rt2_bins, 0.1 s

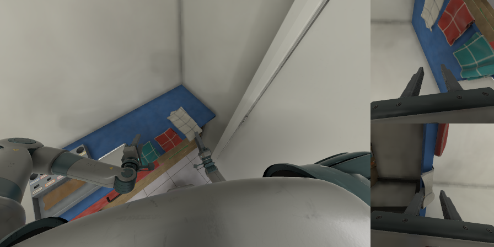R 513 -173 785, 97 17 16, -15 -7 99, 45. L 460 167 955, 85 -6 -53, -53 4 -85, 51. Base. Head -12 58. Camera 121 -13 1608, 52 -11 -85, -21 -98 0

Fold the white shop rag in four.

0 129 128 130 127 132 128 175 128 128 128 128 128 128 154 128 128 128 128 128
